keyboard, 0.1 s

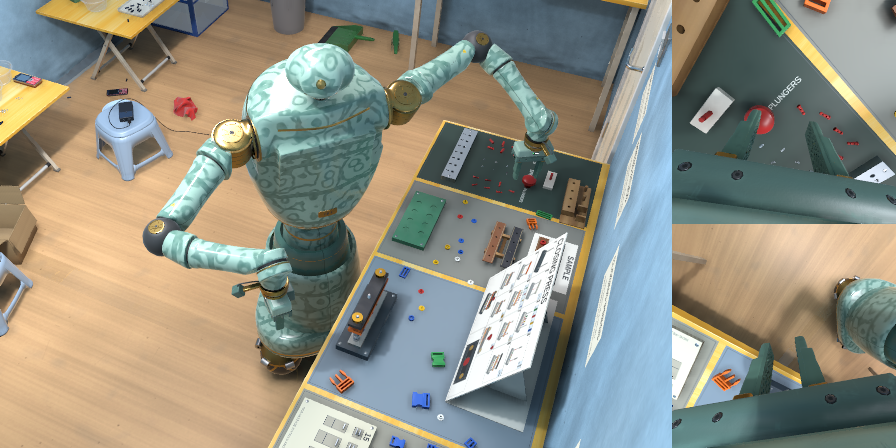R -136 1360 952, 0 100 0, -38 0 92, 27. L 604 1402 1534, 0 100 0, -99 0 -11, 54. Base. Camera 1479, 1 73 68, 100 -1 0

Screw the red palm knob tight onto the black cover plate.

L> d8 f3 w9 q3
